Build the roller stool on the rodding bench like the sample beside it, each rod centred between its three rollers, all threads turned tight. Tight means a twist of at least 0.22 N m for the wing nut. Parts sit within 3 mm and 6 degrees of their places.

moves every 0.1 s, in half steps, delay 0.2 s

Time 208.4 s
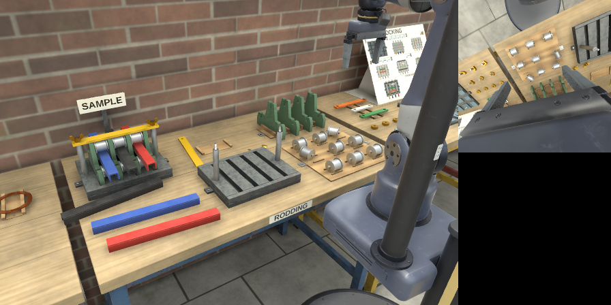C529 R602575520500600500409500458110e615514436

hold
B503496506
B510486519
B517476532
B518473535
B513480526
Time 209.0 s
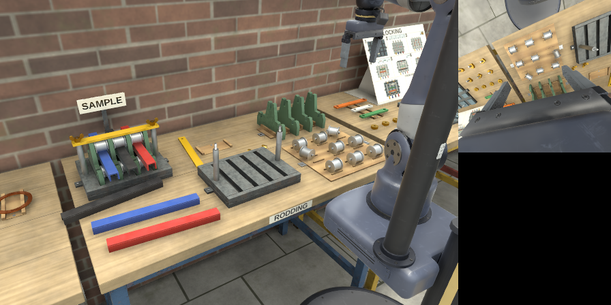C529 R600575522500600500411500454110e616514438

hold
hold
R498498495
hold
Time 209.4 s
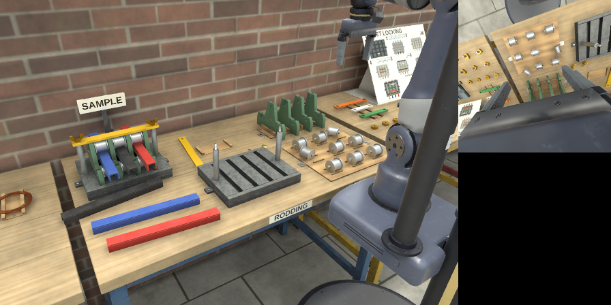C529 R599575529500600499414500449110e620514447

hold
hold
hold
R484514514500500500460
R467528528500500500460
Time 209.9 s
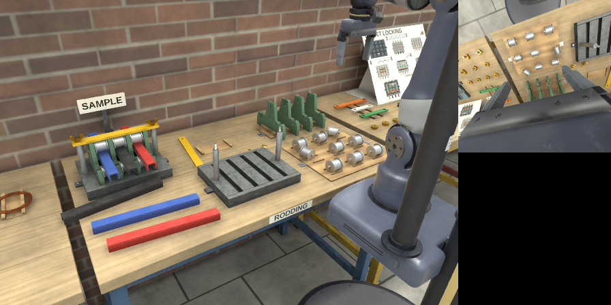C529 R599575528500600500414500449110e620514446

R451542542500500500460
R440552552500500500460
R434558557500500500460
R432558558501500502460
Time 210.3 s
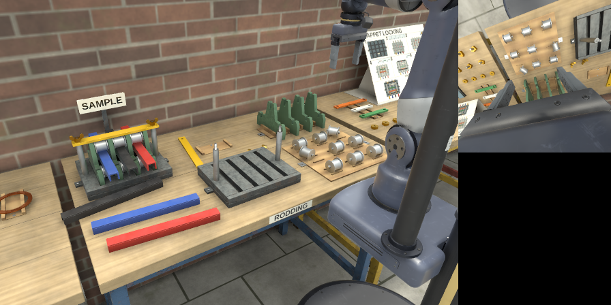C529 R592581534501600500414500449087e618514453

R432558558501500502465
R432558558
R433558555
R432560558
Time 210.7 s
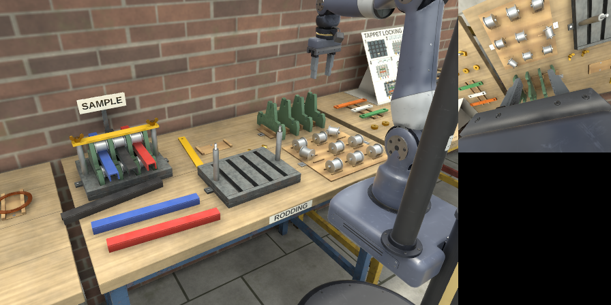C529 R577594546501600499414500449051e610517470

R432558558
R434558557
R435556554
R438554552
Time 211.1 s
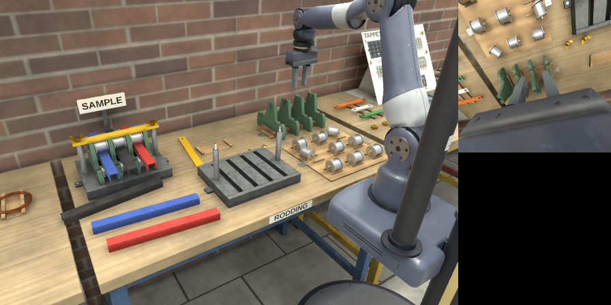C529 R562607559501600499414500449034e599525486

R447544544
R459534534
R469526528
R478520519
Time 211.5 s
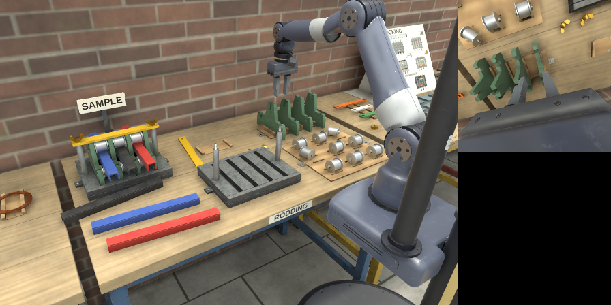C529 R548619570501600499414500449034e589537499

R489510509
hold
hold
R502498499
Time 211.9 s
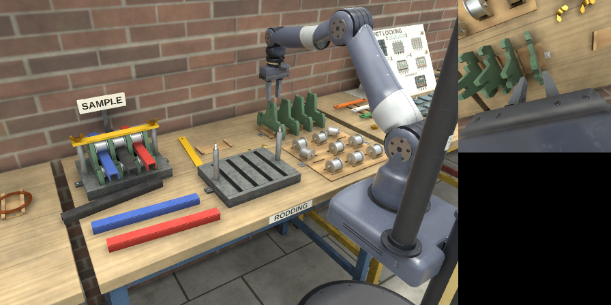C529 R542624574501600499414500449034e585543504

R502500499
R500510496500502500500
R499522489
R500534491
R501538497503500501500
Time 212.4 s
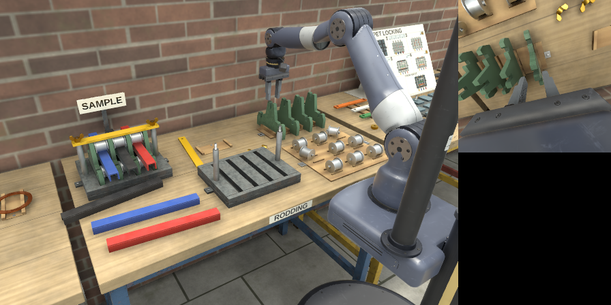C529 R542625574500600500414500450034e585543504

R502534499
R502526499
R504514498
hold
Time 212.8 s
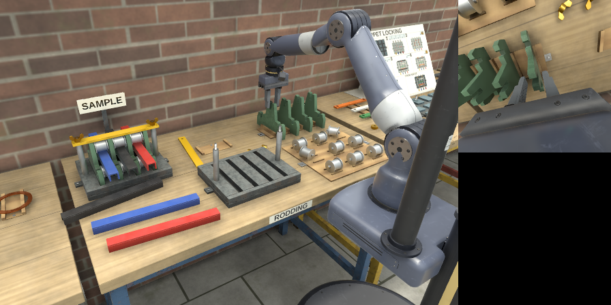C529 R542633573500600500413500450034e584544505

hold
hold
hold
hold
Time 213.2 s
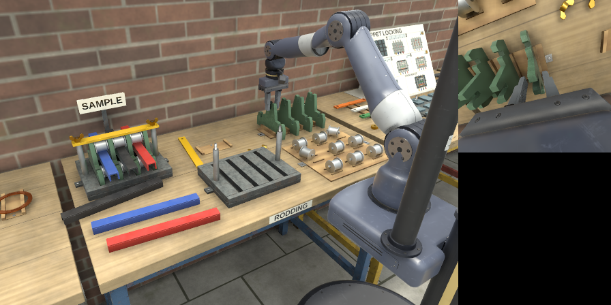C529 R542635573500600500413500450034e584545505

hold
hold
hold
R503496497500500500466
hold
R502498499
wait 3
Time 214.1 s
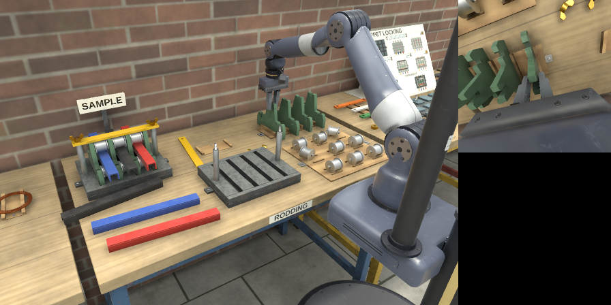C529 R542635573500600500413500450016e584545505

R502488499
R502470499
R496448486
R487430466501500502500
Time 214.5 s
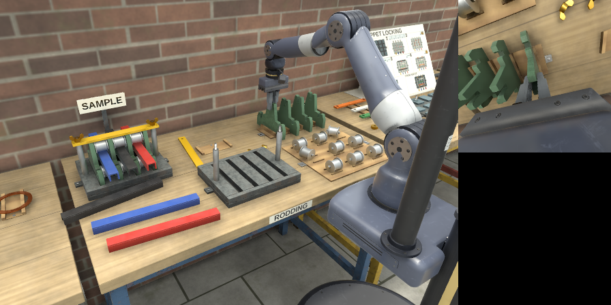C529 R542634573500600500413500450014e584545505

R473432440
R460456417498500501500
R455480406498500501500
R455488402
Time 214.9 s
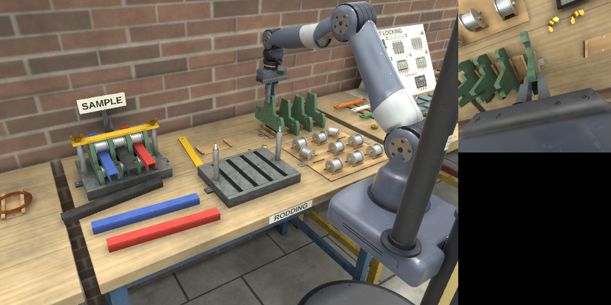C529 R536623561500600500413500450014e584537496

R456486404498500501500
R456486404497500499500
R456486404497500499500
R456486404
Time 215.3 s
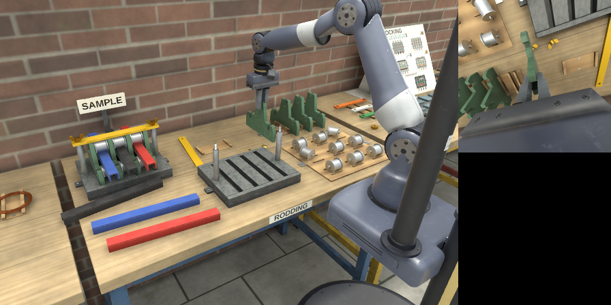C529 R527622542500600498413499450014e583532487

R455486402
R457486401497498499500
R457486405
R456488404497500499500
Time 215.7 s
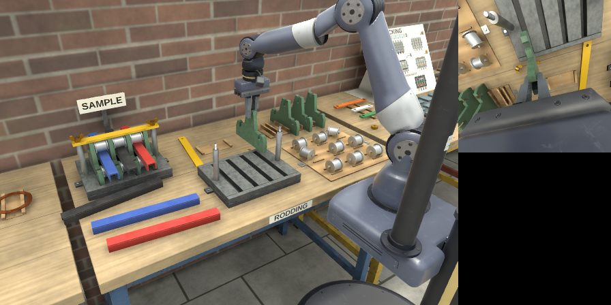C529 R517621521501600498413500450014e580528477

R457486405
R458486403497500499500
R458486409
R460488413
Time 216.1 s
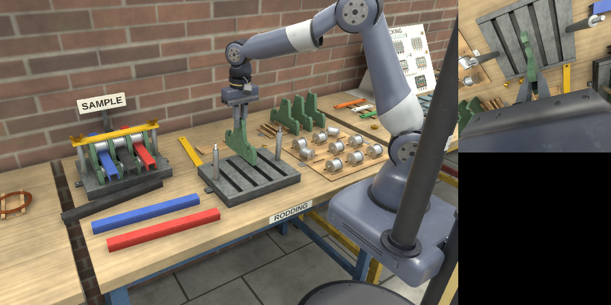C529 R507620500502600496413500450014e577527469

R466492425
R475498441499500498500
R484506461
R492514477
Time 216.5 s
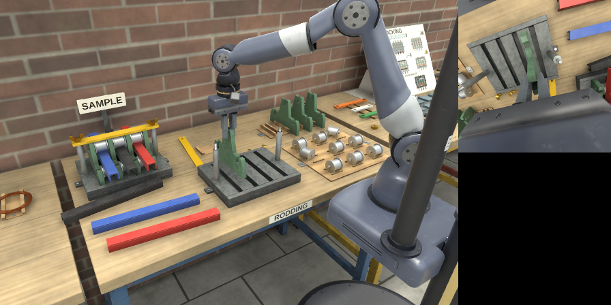C529 R499620482502600496413500450014e573528462

R498510492
R502500499
hold
hold
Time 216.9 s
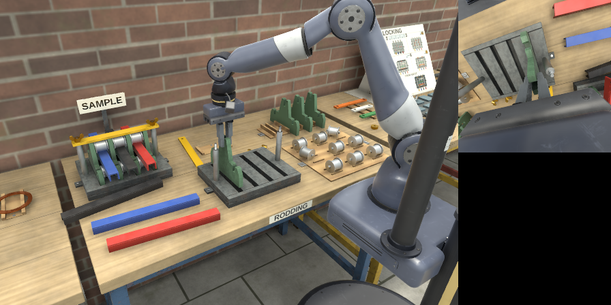C529 R497625477503600496413501450014e570529460

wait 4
R504490500
hold
hold
hold
R503494497498500501500
R503498497
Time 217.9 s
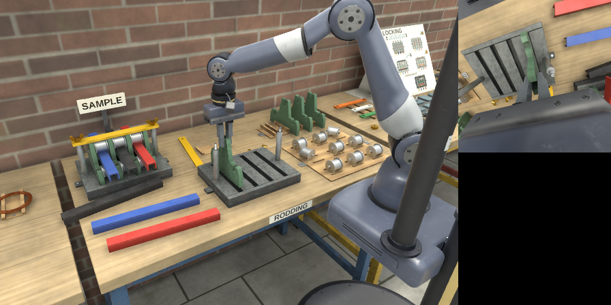C529 R497625478503600496413501450014e570530460

R504502498
R503502501499498498500
R499502503
R498500505500500500500
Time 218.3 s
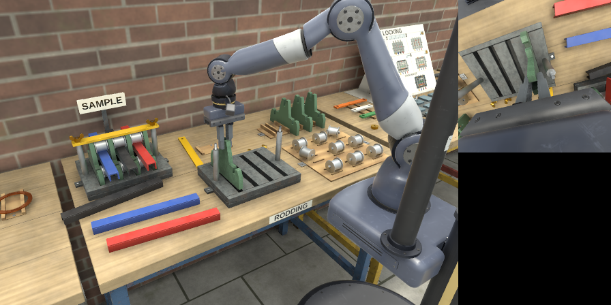C529 R497627477503600495413500450014e570530460

R501502502503500503500
R505506496504500505500
R506508493507500506500
R507506492507500506500
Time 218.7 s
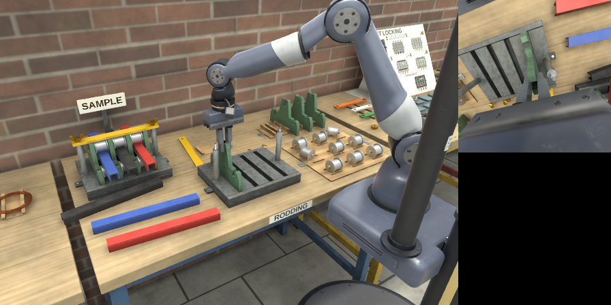C529 R497629478503600496414500449014e568531461

R506500495
hold
hold
R502500499500500500510
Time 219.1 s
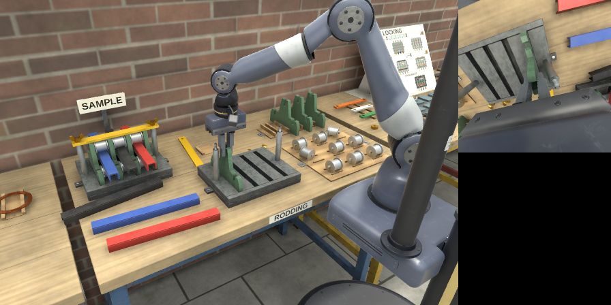C529 R497632477500600500414500450014e569530459

hold
R504500498
hold
R504496498
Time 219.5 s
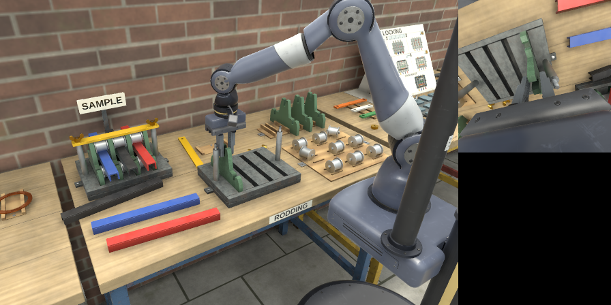C529 R497632477500600500414500450024e569530459

R504476500
R506454504
R519450527
R533456553
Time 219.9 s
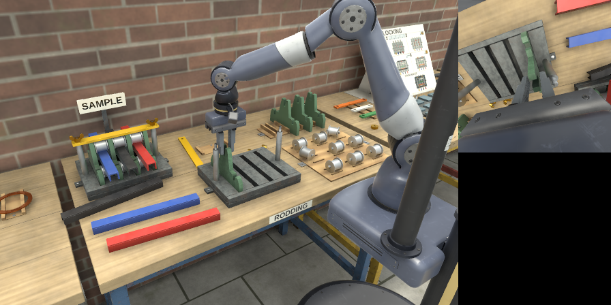C529 R498628477500600500414500450024e570529459

R546474576
R553492586
R555502591
R555502591
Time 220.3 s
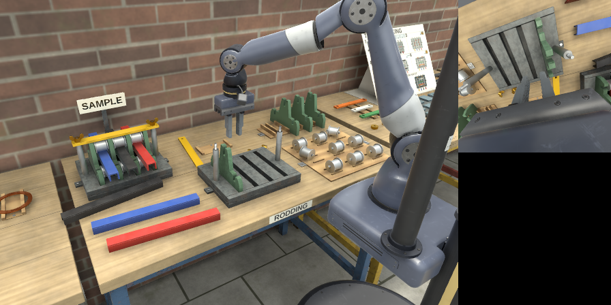C529 R505621489500600499414500450024e577526462

R555502591502500499500
R554502590
R554502590
R553502592
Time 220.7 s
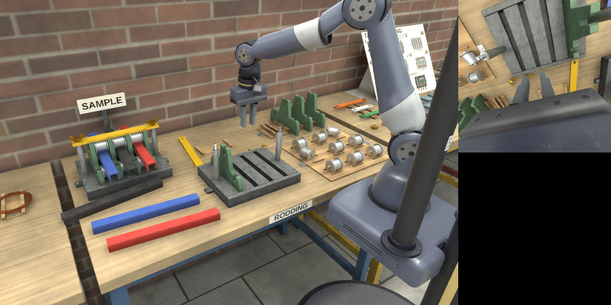C529 R518622512500600500414500450024e582525471

R554502590
R554502590
R554500590
R554500590
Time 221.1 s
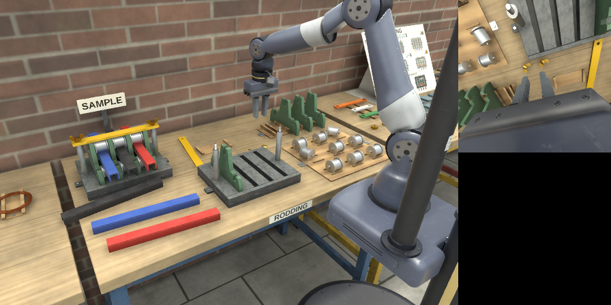C529 R528623530500600499414500450024e584527477

R554502590
R553502588
R553502588
R553502588
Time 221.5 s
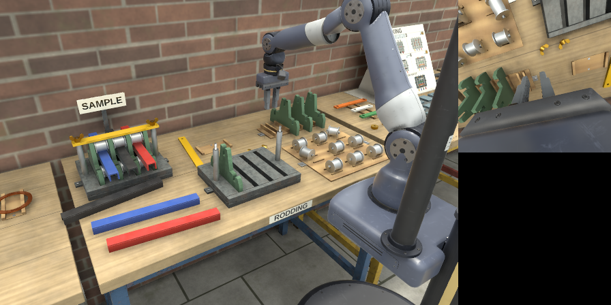C529 R539623550500600499414500450024e587530487

R553500586
R548500581
R540500568
R533500553
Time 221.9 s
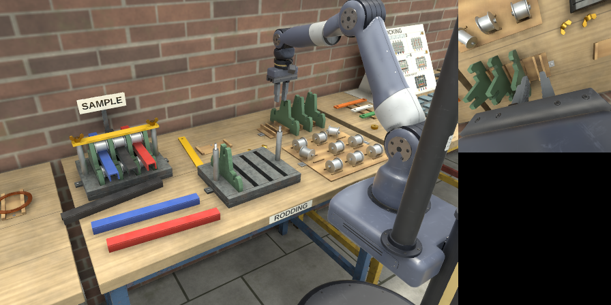C529 R550624569500600499414500450024e590536498

R525500541
R520500530
R512498517
hold
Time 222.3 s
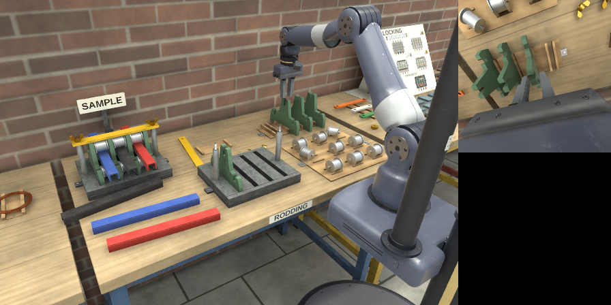C529 R556624581500600499414500450024e591542506

hold
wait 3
R499498498
hold
R501500497
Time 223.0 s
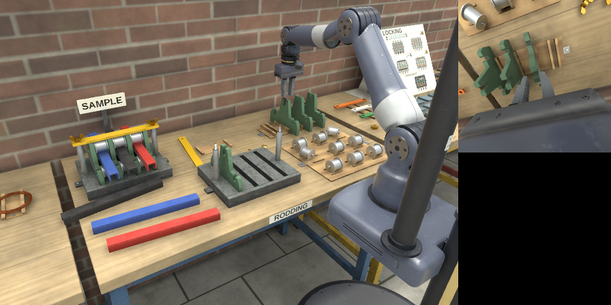C529 R557624582500600500414500450024e592543507

hold
R501498497
R501500497500500500510
R501516497
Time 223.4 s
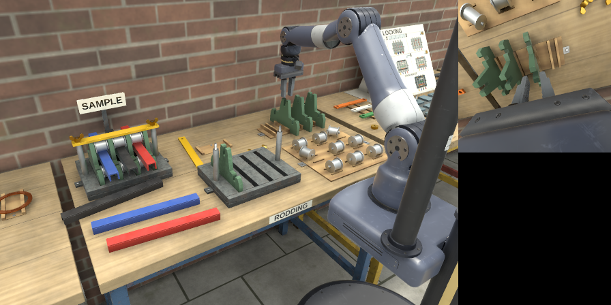C529 R557624582500600500414500450024e592543507

R502532499502500499500
R502536499
R501532497
R501526497
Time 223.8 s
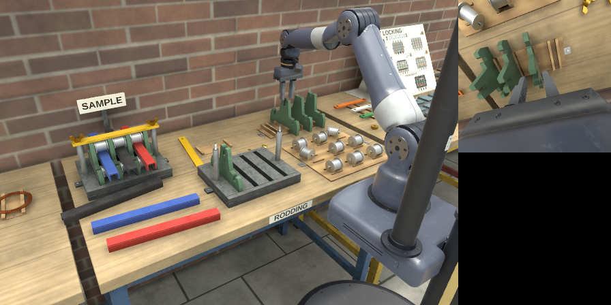C529 R557628582501600500414501450034e591544508

R502520499
R502510499
R502502499
hold
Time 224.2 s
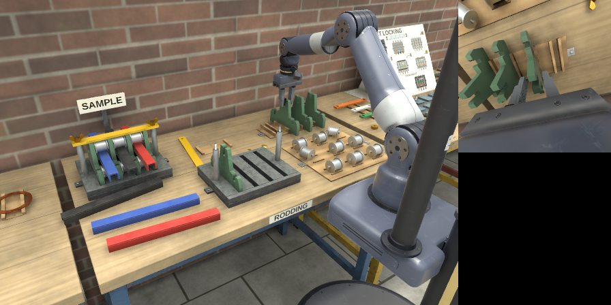C529 R557635582501600500414501450034e590546509

hold
R502498499500500500466
hold
R501498497
hold
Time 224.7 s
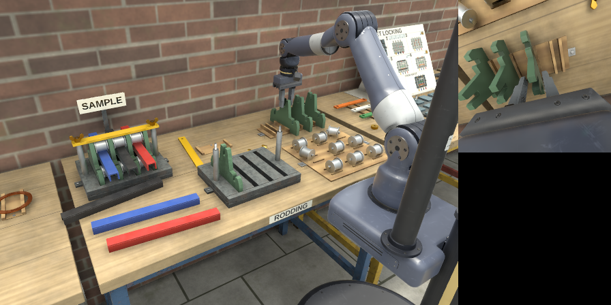C529 R557635582501600500414501450029e590546509

hold
hold
R502486499
R501468497
R497444484
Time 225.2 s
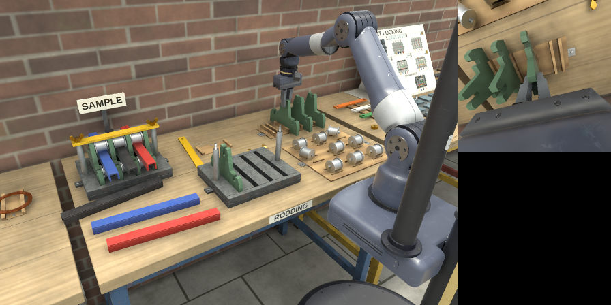C529 R557635582501600500414501450014e590546509

R489426457
R481424430499500503500
R477420416
R475424412
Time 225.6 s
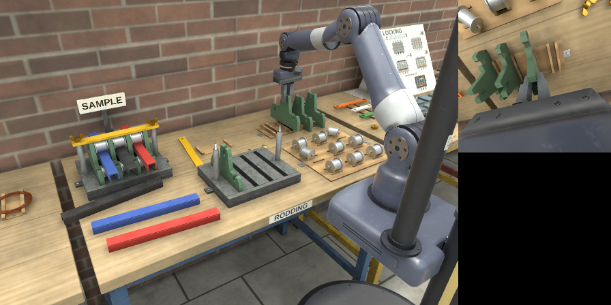C529 R555625576501600500414501450014e592537501

R474428409500500500500
R474434409498500501500
R474434409
R476432410498500501500
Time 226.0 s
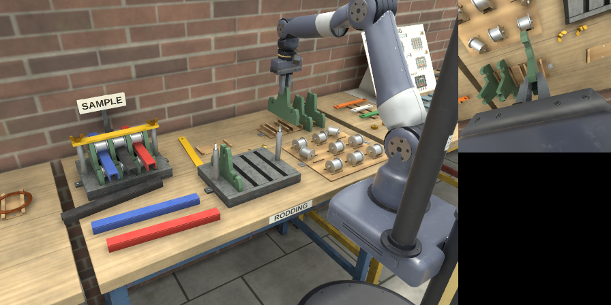C529 R550612559501600499414500450014e593529489

R477432412
R474434411
R474432409499500498500
R476432410497500499500
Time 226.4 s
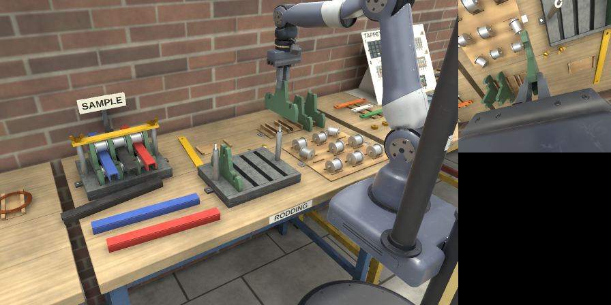C529 R544598537501600498414500450014e598520472

R477434412
R475444408
R473458402
R475494412497500499500
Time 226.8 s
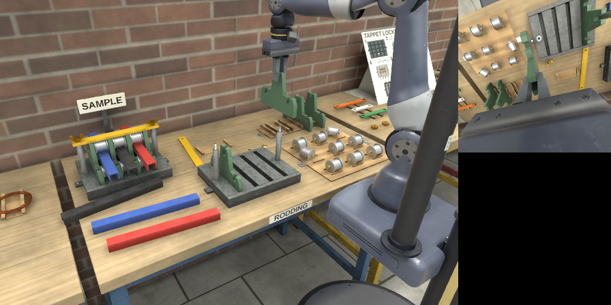C529 R538585517501600497413500450014e602517461

R483540433
R490580458
R497594484499500498500
R501596497
